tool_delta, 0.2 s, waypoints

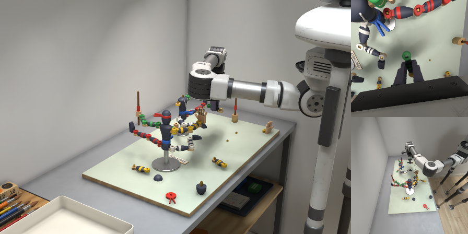R 173 710 1818, 0 100 -1, 56 1 83, 15. Base. Camera 866, 0 38 92, 100 -1 0

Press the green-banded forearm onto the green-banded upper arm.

R567540469500501431485 B500500500
